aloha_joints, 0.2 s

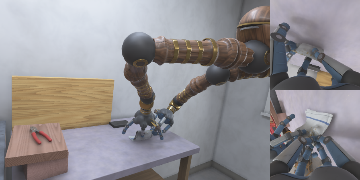R joints -70 82 122 93 -40 -89 94, 580 244 946, -5 73 -68, -71 -50 -49, 1, tips 0 -9 180, 10 -1 180, -2 11 179, -14 4 179. L joints 73 90 -125 121 62 -40 18, 571 338 943, 29 -24 -93, -70 60 -38, 0, tips 0 -1 179, 116 0 177, -2 -19 181, -115 0 177. Torso joints 468. Camera -236 1004 1385, 80 -57 -16, -56 -82 11
[1.281, 1.567, -2.176, 2.113, 1.080, -0.694, 0.311, 0.00, 0.000, -0.001, 0.179, 0.116, 0.000, 0.177, -0.002, -0.019, 0.181, -0.115, 0.000, 0.177, -1.225, 1.430, 2.130, 1.617, -0.697, -1.548, 1.645, 0.01, 0.000, -0.009, 0.180, 0.010, -0.001, 0.180, -0.002, 0.011, 0.179, -0.014, 0.004, 0.179, 0.468]

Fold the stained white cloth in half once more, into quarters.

[1.349, 1.540, -2.171, 2.146, 1.000, -0.651, 0.324, 0.00, 0.000, -0.032, 0.157, 0.116, 0.000, 0.177, 0.000, 0.028, 0.143, -0.116, 0.000, 0.177, -1.229, 1.440, 2.123, 1.631, -0.704, -1.558, 1.648, 0.00, 0.000, 0.023, 0.156, -0.034, 0.000, 0.143, 0.000, -0.031, 0.143, 0.030, 0.000, 0.144, 0.469]
